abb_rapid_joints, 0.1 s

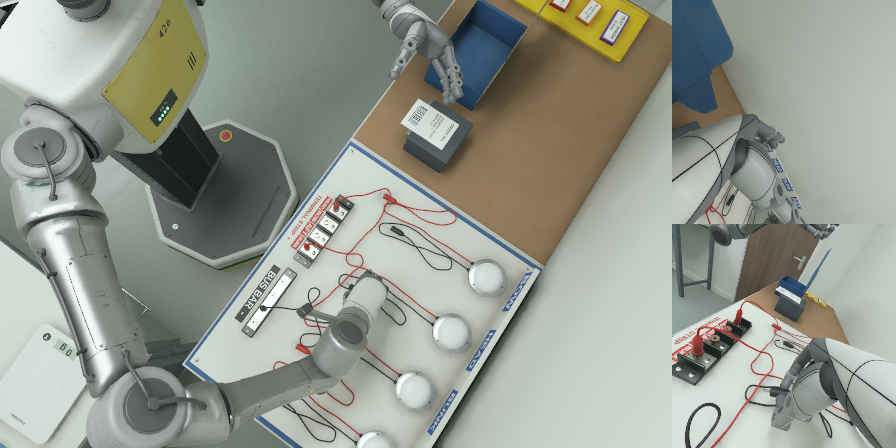R joints 84 60 -117 90 -22 30 99, 597 -173 53, -10 3 -99, 24 97 1, 1, tips 18 38 122, 19 61 124, 7 49 67, -12 47 60. L joints 10 42 9 126 -110 49 -82, 547 188 329, 30 -95 9, -90 -25 35, 104, tips 9 10 133, 25 -112 135, 6 -113 135, -11 -113 131. Torso joints 765. Base. Camera 568 -260 1093, -7 19 -98, 90 43 2
T_ROB_R: MoveAbsJ [84.4,59.7,-117.5,89.9,-21.7,29.6,98.9], vmax, fine, tool0;
T_ROB_R: g_MoveTo 1.2;
T_ROB_R: Set_thumb [17.6,37.5,121.9];
T_ROB_R: Set_index [18.9,61.1,123.8];
T_ROB_R: Set_middle [7.0,48.7,67.5];
T_ROB_R: Set_ring [-11.5,46.6,60.3];
T_ROB_L: MoveAbsJ [10.5,41.6,9.1,125.7,-109.7,49.4,-82.2], vmax, fine, tool0;
T_ROB_L: g_MoveTo 103.7;
T_ROB_L: Set_thumb [8.8,9.9,133.1];
T_ROB_L: Set_index [24.9,-112.5,134.8];
T_ROB_L: Set_middle [6.5,-112.5,135.3];
T_ROB_L: Set_ring [-11.4,-113.2,131.3];
Set_torso [765.2];
Set_base [0.0,0.0,0.0];

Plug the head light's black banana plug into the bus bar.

T_ROB_R: MoveAbsJ [82.7,61.7,-114.4,91.1,-22.2,31.2,93.8], vmax, fine, tool0;
T_ROB_R: g_MoveTo 0.0;
T_ROB_R: Set_thumb [17.6,44.1,119.9];
T_ROB_R: Set_index [20.0,54.1,120.4];
T_ROB_R: Set_middle [7.0,48.8,67.4];
T_ROB_R: Set_ring [-11.6,46.6,60.3];
Set_base [-0.1,0.1,0.0];
